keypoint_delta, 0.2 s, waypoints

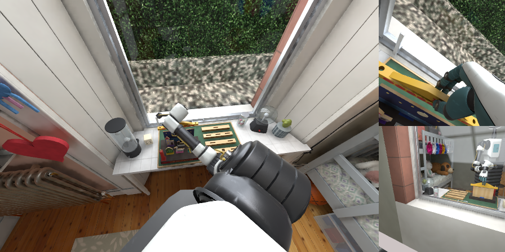R -77 613 544, 0 100 1, -13 -1 99, 10, tips 15 34 125, 24 59 126, 7 59 125, -10 41 57, -21 42 52. Base. Head -47 49. Camera 1547, 0 76 65, 100 0 0

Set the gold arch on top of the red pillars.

R508490446499500507502500487t501508498i499495499m500496498r500500500l500500500 B500500500 E500500
